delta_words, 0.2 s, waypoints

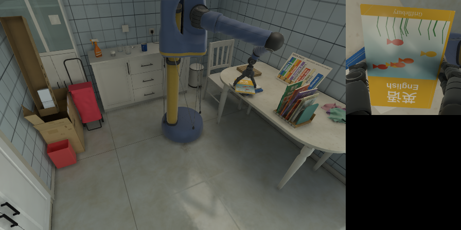R 739 953 1613, 0 100 0, -97 1 23, 152, tips 0 -101 172, 15 101 172, -15 101 172. Base. Camera 1754, 1 64 77, 100 -1 0

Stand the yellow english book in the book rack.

R left 2 down 1 near 5 ccw 10t500507504i500495503m500495502 B500500500
